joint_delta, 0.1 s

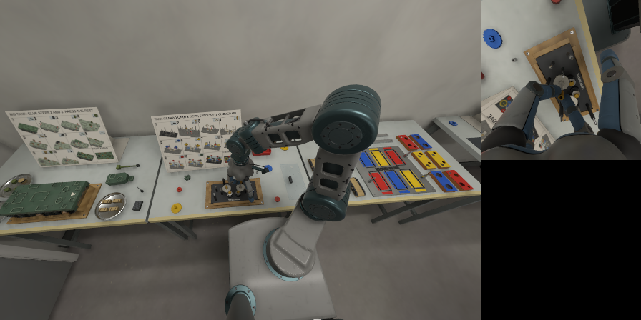R joints 42 -97 9 128 0 43 -57, 353 133 112, 0 -1 -100, -39 92 -1, 5, tips 0 -12 157, 98 0 156, 0 12 157, -99 0 156. Torso joints 573. Base. Camera 12 159 755, 58 -4 -82, -7 -100 0

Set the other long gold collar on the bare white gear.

R498501511502496483500495t500505497i500500500m500490495r500500500 B500500500
